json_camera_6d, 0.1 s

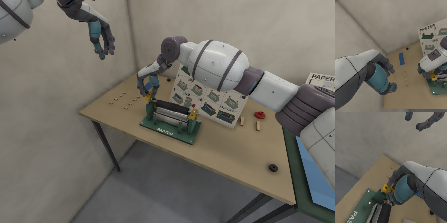R -91 -90 684, -2 75 66, -90 -30 31, 18, tips 21 38 153, 34 77 155, 9 77 154. L -254 -242 565, 0 75 66, -14 65 -74, 34, tips 22 -31 153, 33 -85 155, 9 -85 155. Base. Head 8 41. Camera 1356, 0 -75 -66
{"right": {"position": [-0.091, -0.090, 0.684], "rotation": [-0.432, 0.584, -0.687, -0.901, -0.299, 0.313], "gripper": 0.018, "thumb": [0.021, 0.038, 0.153], "index": [0.034, 0.077, 0.155], "middle": [0.009, 0.077, 0.154]}, "left": {"position": [-0.254, -0.242, 0.565], "rotation": [0.990, 0.095, -0.108, -0.144, 0.652, -0.744], "gripper": 0.034, "thumb": [0.022, -0.031, 0.153], "index": [0.033, -0.085, 0.155], "middle": [0.009, -0.085, 0.155]}, "base": [0.000, 0.000, 0.000], "head": [0.140, 0.716]}

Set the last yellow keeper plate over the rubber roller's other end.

{"right": {"position": [-0.091, -0.083, 0.690], "rotation": [-0.432, 0.585, -0.687, -0.902, -0.299, 0.312], "gripper": 0.003, "thumb": [0.024, 0.064, 0.144], "index": [0.032, 0.064, 0.151], "middle": [0.008, 0.066, 0.149]}, "left": {"position": [-0.254, -0.242, 0.566], "rotation": [0.990, 0.095, -0.108, -0.144, 0.652, -0.744], "gripper": 0.034, "thumb": [0.022, -0.030, 0.153], "index": [0.034, -0.085, 0.155], "middle": [0.009, -0.085, 0.155]}, "base": [0.000, 0.000, 0.000], "head": [0.140, 0.716]}
